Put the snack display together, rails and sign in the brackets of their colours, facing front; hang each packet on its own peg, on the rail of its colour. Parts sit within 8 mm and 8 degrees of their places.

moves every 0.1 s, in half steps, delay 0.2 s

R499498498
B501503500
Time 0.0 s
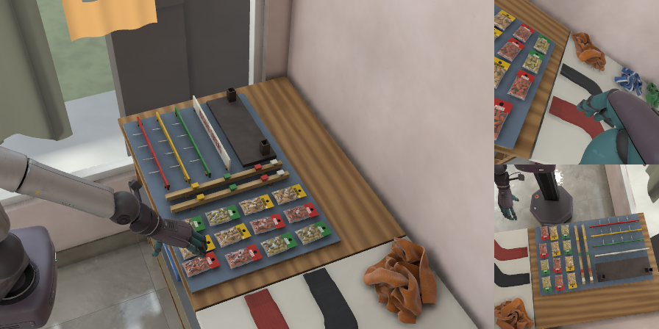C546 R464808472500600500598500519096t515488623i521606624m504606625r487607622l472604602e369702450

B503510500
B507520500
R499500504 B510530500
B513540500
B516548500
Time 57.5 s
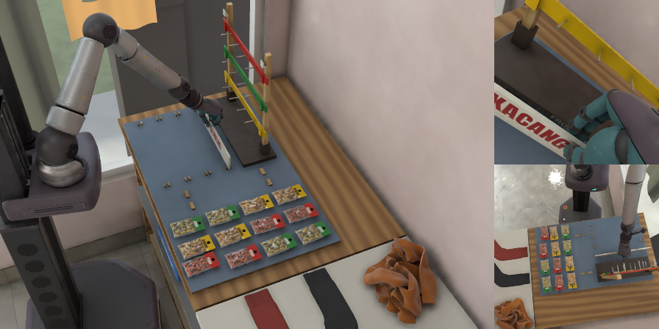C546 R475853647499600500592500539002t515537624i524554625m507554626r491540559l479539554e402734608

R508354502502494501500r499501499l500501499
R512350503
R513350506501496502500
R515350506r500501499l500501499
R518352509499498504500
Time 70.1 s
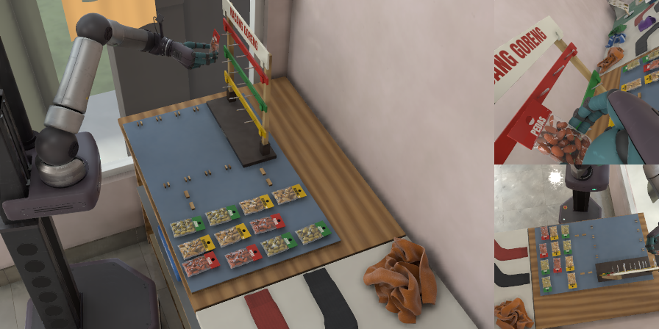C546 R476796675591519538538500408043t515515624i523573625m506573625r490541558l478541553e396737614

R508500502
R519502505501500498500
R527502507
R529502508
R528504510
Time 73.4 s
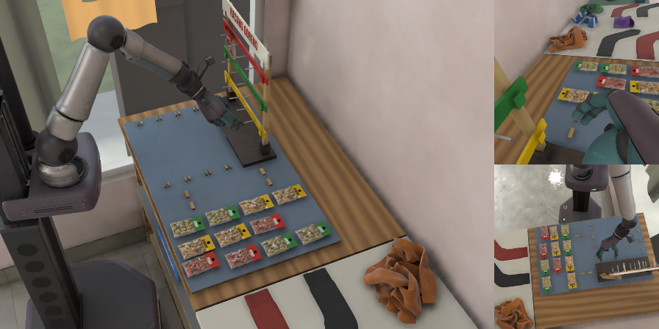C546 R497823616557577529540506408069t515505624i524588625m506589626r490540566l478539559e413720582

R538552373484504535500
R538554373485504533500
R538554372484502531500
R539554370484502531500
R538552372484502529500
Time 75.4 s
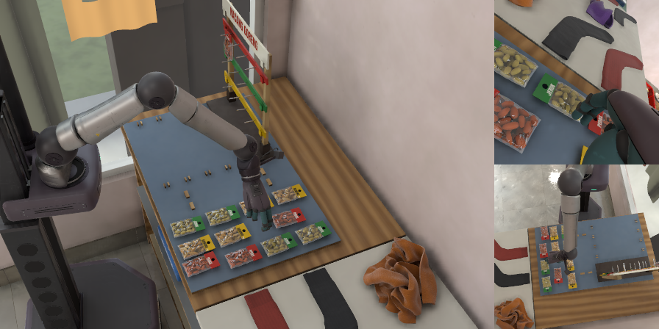C546 R519858541500600500534501406069t515505624i524588625m506589626r490540566l478539559e447743553

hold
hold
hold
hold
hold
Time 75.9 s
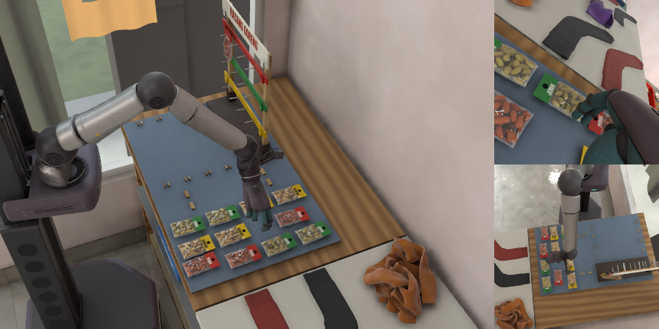C546 R519858541500600500534500406069t515505624i524588625m506589626r490540566l478539559e447743553

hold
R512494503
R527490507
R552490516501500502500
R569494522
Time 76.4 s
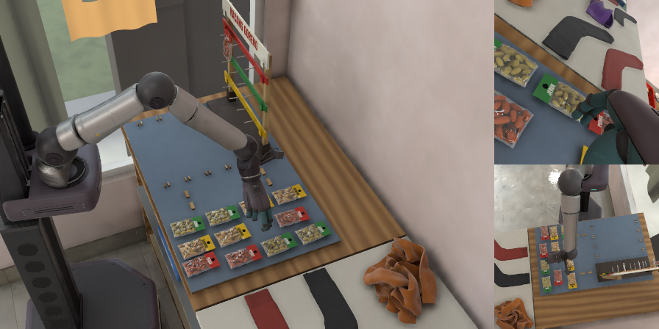C546 R519858541500600500534500406069t515505624i524588625m506589626r490540566l478539559e447743553

R582496528
R581498532498498499500
R565502528499498498500
R544508520
R522508510
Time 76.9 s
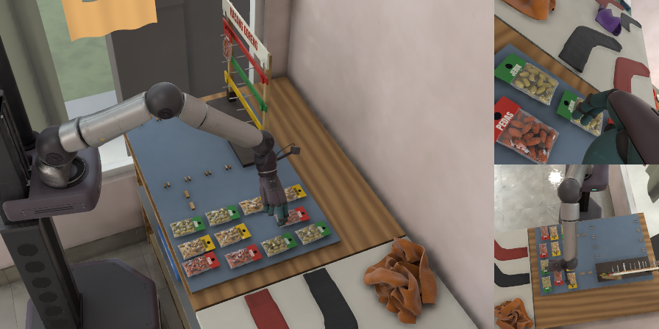C546 R533857546499600501534501406069t515505624i524588625m506589626r490540566l478539559e452753553

hold
R502500501
hold
hold
hold
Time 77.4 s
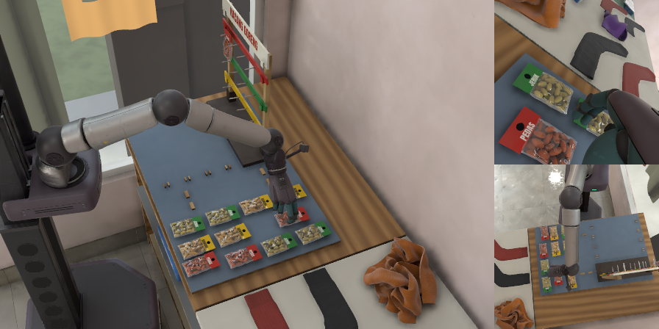C546 R539858548499600500534500406069t515505624i524588625m506589626r490540566l478539559e454759555

R498518499499498498500t500505500i500495500m500495500
R500536500e507524514
R500550500t500505500i500495500m500495500
R500548500t500504500i500495500m500495500
R499534498t500504500i500495500m500495500
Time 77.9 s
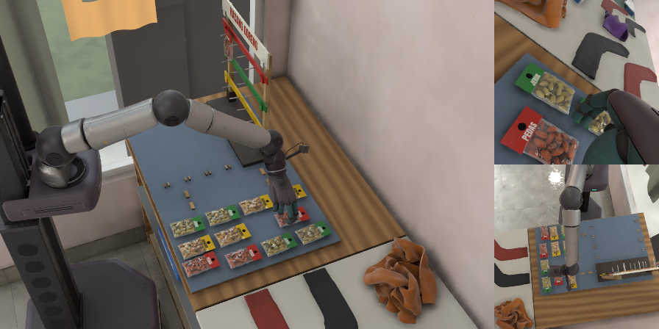C546 R539861548500600500535500406062t515508624i524585625m506585626r490540566l478539559e455760555

Rt500504500i500495500m500495500
Rt500504500i500495500m500494500
Rt500504500i500495500m500494500
Rt500499500i500495500m500494500
Rt500503500i500499500m500499499
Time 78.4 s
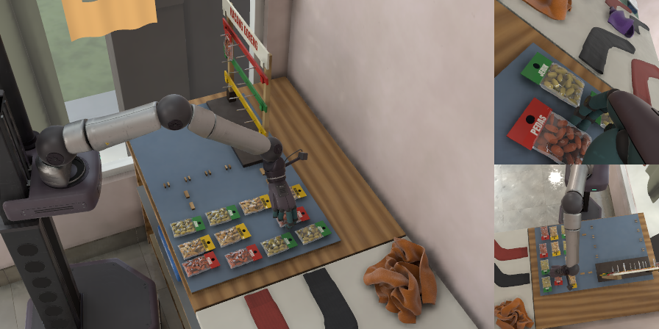C546 R540867548500600500535499406049t515514624i524577626m506577626r490540566l478539559e456765557

Rt500509499i500498499m500498498r500500497l501501498
Ri500499499m500499499
Rt500509499i500497499m500496499r500500497l501500497
Ri500496500r500500497l500500498
R498496499r500500497l500500498
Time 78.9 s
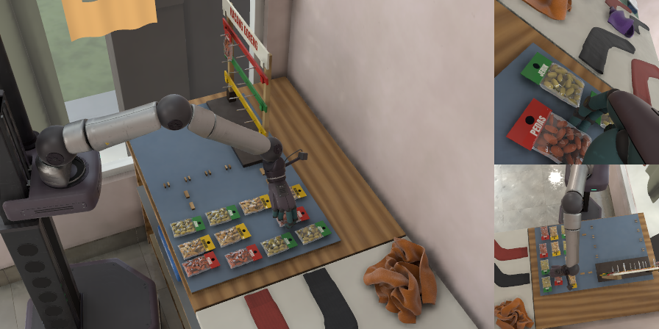C546 R540867548500600500535499406046t515515624i524576625m506576625r490540564l479540558e456765556

R498492499r500500497l500500498
R498478499
R495464503501500498500r500501498l500501498
R482446522502498492500
R467434547504498486500
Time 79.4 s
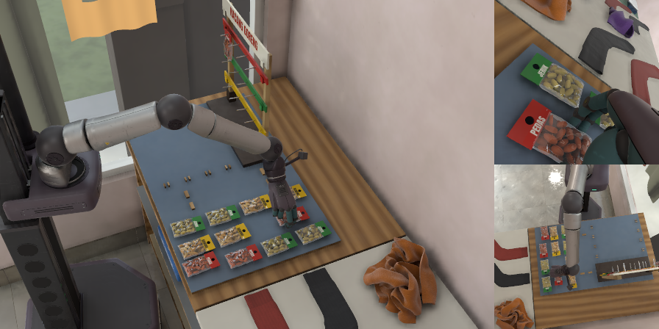C546 R540867548500600500535499406044t515516624i524575625m506575625r490540560l479540554e456764556

R449424575508498479500t501507499r499501499l500501499
R437422591509498475500
R428426599512500472500e432400552
R425428602512500470500
R423430602514502471500
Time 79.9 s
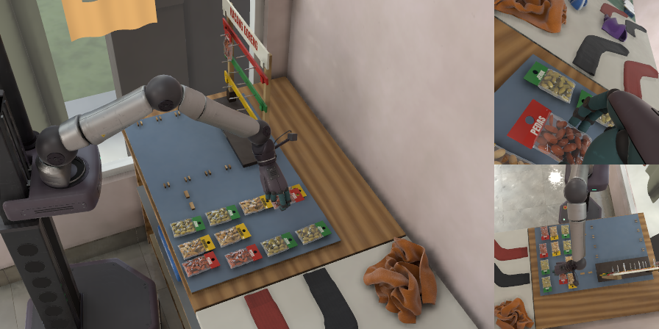C546 R533854559511599503536499407043t515516624i524575625m506575625r490542558l478541553e449748560

R423430602515502469500
R422430599516504469500
R421432601517504467500
R423434602517504465500
R423436602519504466500
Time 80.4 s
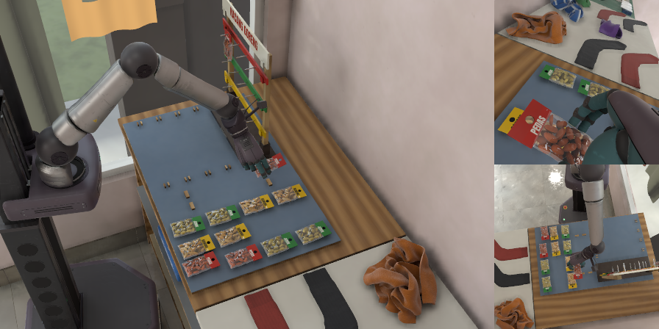C546 R519839580532594512535500406043t516517624i524575625m506575625r490542558l478542552e433730571

R425436602520502464500e422460543
R427436603520502464500e425468542
R429436605520502462500
R430438608521502460500
R433440611520502458500
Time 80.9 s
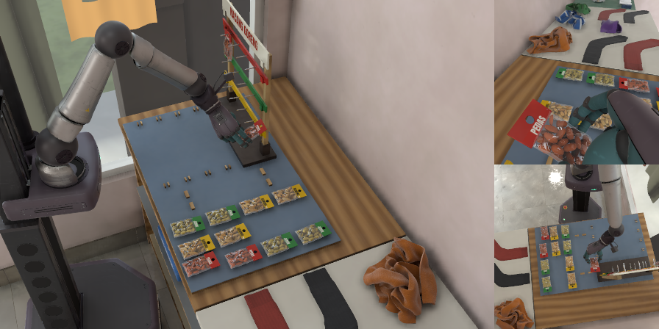C546 R504825602555581523534504406043t516517624i524575625m506575625r490542558l478542552e416720579

R437442612518500457500
R441442615518498457500
R444442618516498455500
R448444619514498454500
R454448620512498454500
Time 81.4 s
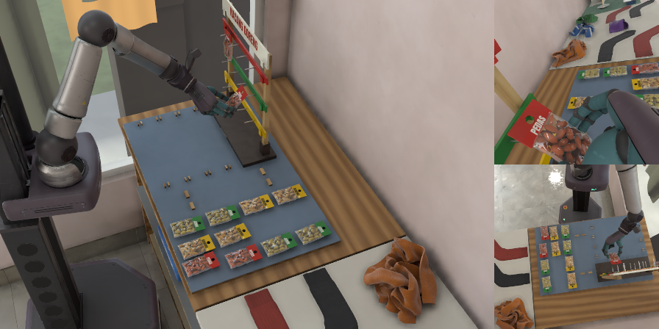C546 R492812626575558532534506406043t516517624i524575625m506575625r490542558l478542552e405719588

R462450618510496455500
R471456610509496459500e474550574
R485464587505498466500
R496476561504498476500
R502486532
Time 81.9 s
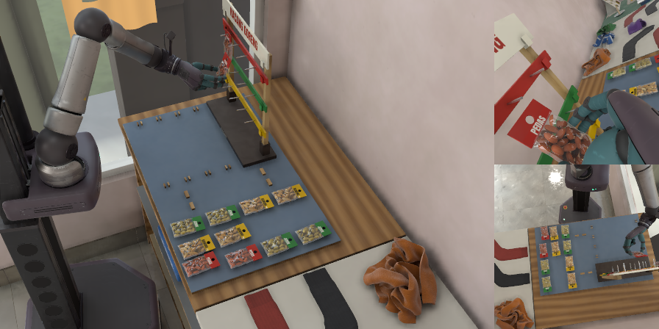C546 R483801651588529537538503407043t516517624i524575625m506575625r490542558l478542552e399726602

R503492513i499496500r500501500
hold
hold
hold
R506502500500500494500
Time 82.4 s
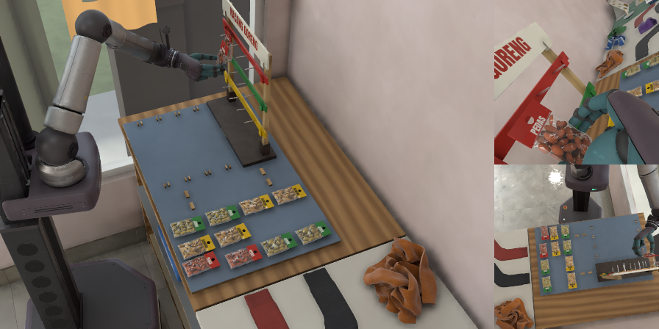C546 R483797659591519538539500408043t516517624i524575626m506575625r490542558l478542552e398730607

R514506504501502488500
R521506508
R525504509502502492500
R527502509
R530502510
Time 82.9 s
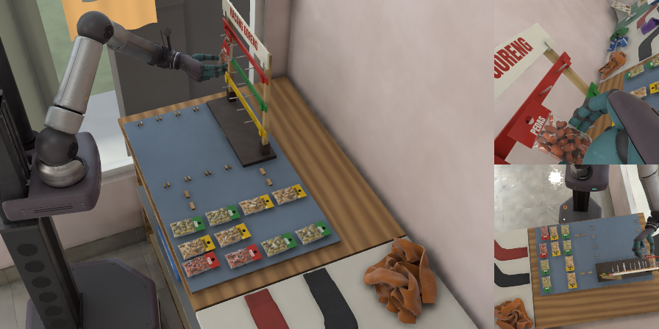C546 R485798660592515537538499408043t516517624i523574626m506575625r490542558l478542552e398733610

R530502510
R530502510
R519502505
R510500503
hold
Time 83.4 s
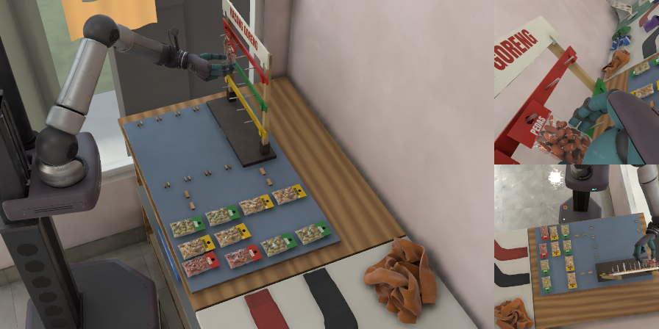C546 R492799663592514537537499407043t516517624i523574626m506575625r490542558l478542552e401737612

hold
R499500498t501505500i500497499m500498500
R495500497t500502500i500499500m500499500
R482498491t500499500i500501500m500501500
R466498479t500497500i500503500m500503500
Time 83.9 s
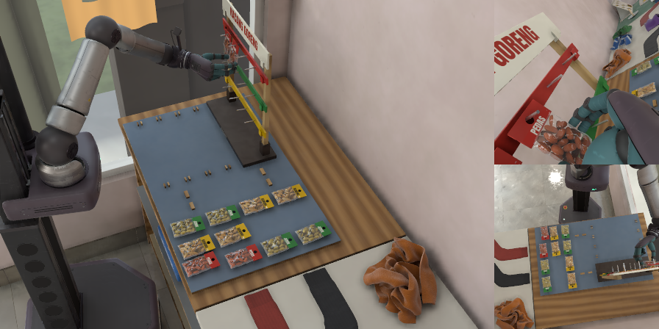C546 R493799663592514537538499407043t516516624i523574626m506575625r490542558l478542552e402738612

R461506452497502510500t500495500i500505500m500505500
R466514425497504520500t500489500i500514500m500512500r500498503l500499502
R484526396494508531500t499492500i500511500r500499505l501498505
R497534377492510537500l500499503
R508538368491510541500r500500503l500500503e514446433
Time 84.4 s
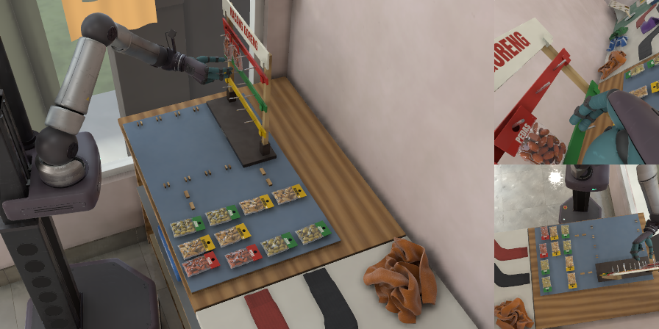C546 R488800658591518536537499407057t516510624i524582626m507581625r490542558l478541553e400733609

R511542366490510545500r500500502l500500502e514452431
R513542367490510545500r500500502
R513544367490510545500r500500502
R513546367491510543500l501500501
R515546367491510543500r500499501
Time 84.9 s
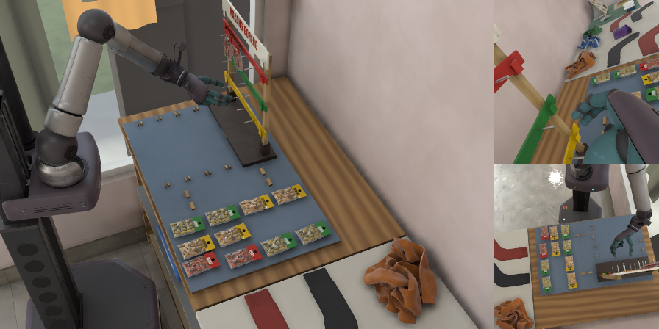C546 R489809632585545529530503405068t515505624i524588626m507588625r490541564l478540558e403722595

R515548367491508541500r500499501l500499501
R515548367491506541500l500499501
R513548367492506539500
R511548366490504537500
R511548366491502535500
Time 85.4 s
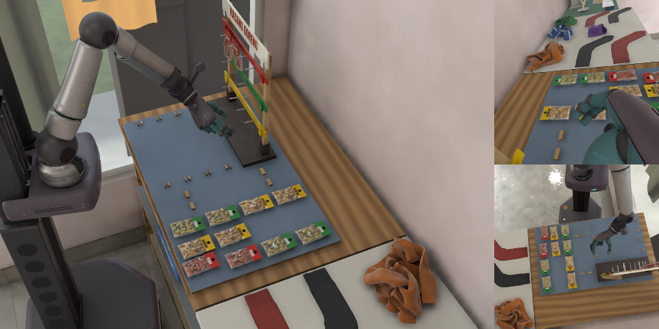C546 R492821604568570520523505403068t515505624i524588626m507588625r490540566l478539559e408717582

R511548364491500535500
R513548365491498535500e536504458
R513548365489496532500
R513548365490494530500
R511546364490492530500
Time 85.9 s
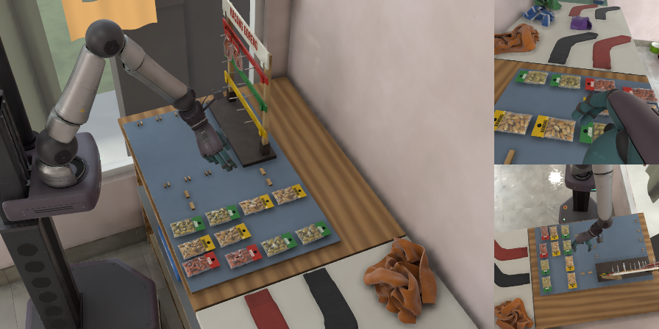C546 R494831577548586514521504402068t515505624i524588626m507588625r490540566l478539560e415716572

R512546362490492528500
R511546364490490528500
R513546365489488526500
R513546365489486526500
R515546365489486526500
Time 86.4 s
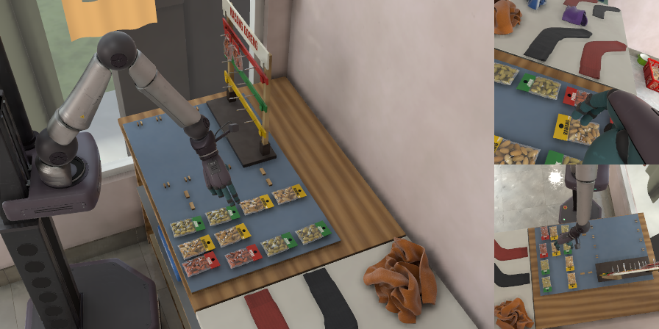C546 R496842549528596509526502403068t515505624i524588626m507588625r490540566l478539560e424719562

R515546367489486526500e549540441
R513546373489486524500e547542440
R512544383492486523500e542544445
R510540409493488517500e535538453
R507532436495492511500
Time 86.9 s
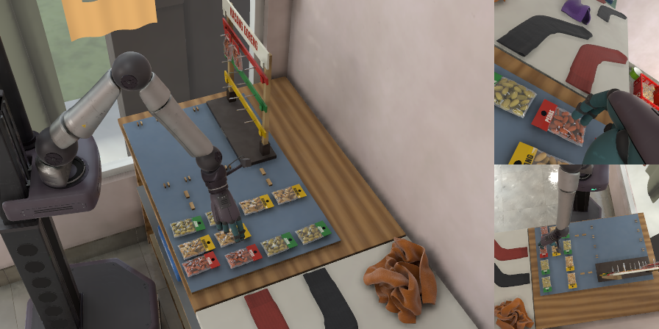C546 R499852522509600503535500406068t515505624i524588626m507588625r490540566l478539560e434727549

R502520468
R500510485
hold
hold
hold
